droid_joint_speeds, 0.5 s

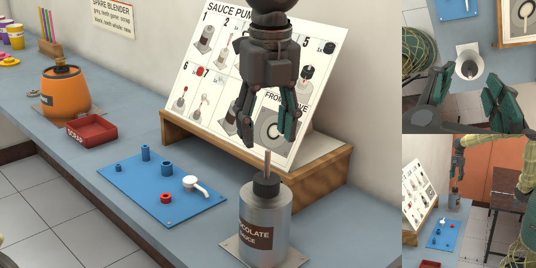R joints 156 -15 -58 119 32 -63 -93, 466 -532 255, 1 0 -100, 38 -92 1, 58. Torso joints 464. Camera -241 -538 599, 88 14 -45, 15 -99 -2

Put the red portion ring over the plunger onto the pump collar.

[0.16, 0.01, 0.50, 0.09, -0.11, 0.24, 0.38, 0.62, 0.000]
